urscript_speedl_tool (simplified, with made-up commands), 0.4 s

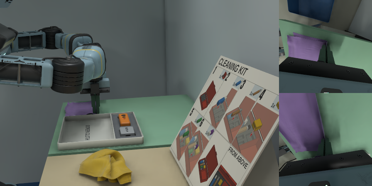R -183 394 1452, -1 100 1, 99 1 13, 2. L -211 395 1644, 0 100 0, 99 0 13, 2. Base. Camera 412, -1 22 97, 100 4 0

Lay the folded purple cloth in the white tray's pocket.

right: speedl(in_tool([0.001, 0.006, 0.001, 0.00, 0.00, 0.00]), a=5)
right: rq_move(251)
left: speedl(in_tool([0.002, 0.006, 0.001, 0.00, 0.00, 0.00]), a=5)
left: rq_move(255)
set_base([0.000, 0.000, 0.000])
